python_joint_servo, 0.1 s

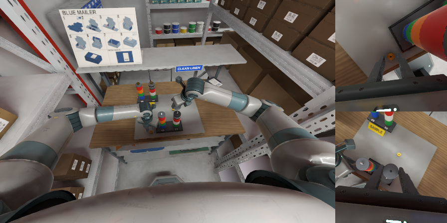R joints 54 35 -65 124 -135 93 52, 572 -107 243, 39 16 -91, 39 -92 0, 49. L joints 59 26 -94 101 -122 79 57, 506 84 46, 0 0 -100, -36 -93 0, 40. Torso joints 922. Base. Head -5 54. Camera 129 -7 798, 58 -5 -81, -9 -100 0
right.servo_j([0.937, 0.613, -1.134, 2.169, -2.350, 1.617, 0.910])
right.gripper.move(0.049)
left.servo_j([1.022, 0.458, -1.633, 1.757, -2.121, 1.378, 0.997])
left.gripper.move(0.040)
torso.move(0.922)
base.move(0.000, 0.000, 0.000)
head.move(-0.087, 0.942)

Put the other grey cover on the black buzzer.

right.servo_j([0.919, 0.621, -1.140, 2.237, -2.355, 1.652, 0.950])
right.gripper.move(0.043)
left.servo_j([1.022, 0.458, -1.633, 1.757, -2.124, 1.378, 0.998])
